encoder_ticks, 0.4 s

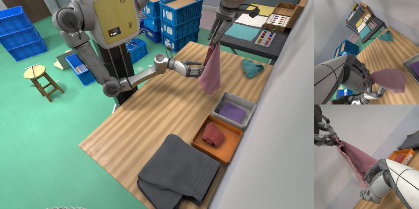R joints 21 0 -64 93 -55 -48 157, 529 233 1021, 44 89 -11, 90 -44 0, 30, tips 15 28 134, 25 74 135, 7 74 136, -11 74 131. L joints 122 49 -115 92 133 -97 159, 596 206 1209, -16 -29 -94, 42 -88 20, 2, tips 18 -45 132, 25 -62 135, 7 -64 135, -11 -59 132. Torso joints 803. Base. Camera 955 -396 1601, -51 36 -78, 64 76 -7
2282,2043,1317,3106,1419,1498,3836,30,15,28,134,25,74,135,7,74,136,-11,74,131,3435,2602,742,3100,3565,939,3859,2,18,-45,132,25,-62,135,7,-64,135,-11,-59,132,803,0,0,2048

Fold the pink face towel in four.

2282,2043,1317,3106,1419,1498,3836,30,15,27,134,25,73,135,7,75,135,-11,75,131,3435,2602,742,3100,3566,939,3859,0,18,-55,128,24,-55,132,7,-60,133,-11,-60,132,803,0,0,2048
